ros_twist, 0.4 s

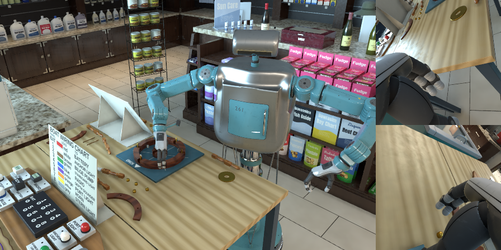R 467 -297 116, 1 1 -100, 92 39 2, 74, tips 15 3 124, 21 92 125, 4 91 125. L 400 381 117, 1 0 -100, -27 96 -1, 49, tips 16 -15 124, 22 -78 125, 4 -79 125. Base. Camera 1591 383 991, -80 -39 -47, -42 90 -3

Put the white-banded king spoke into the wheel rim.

right_twist: {linear: {x: 0.055, y: -0.231, z: 0.001}, angular: {x: -0.02, y: 0.02, z: -0.36}}
right_gripper: {position: 0.039}
right_thumb: {thumb_x: 0.000, thumb_y: 0.039, thumb_z: -0.001}
right_index: {index_x: 0.000, index_y: -0.042, index_z: 0.000}
right_middle: {middle_x: 0.000, middle_y: -0.039, middle_z: 0.000}
left_twist: {linear: {x: 0.000, y: 0.000, z: 0.000}, angular: {x: 0.00, y: 0.00, z: 0.00}}
left_gripper: {position: 0.049}
left_thumb: {thumb_x: 0.000, thumb_y: 0.000, thumb_z: 0.000}
left_index: {index_x: 0.000, index_y: 0.000, index_z: 0.000}
left_middle: {middle_x: 0.000, middle_y: 0.000, middle_z: 0.000}
cmd_vel: {linear: {x: 0.000, y: 0.000}, angular: {z: 0.000}}
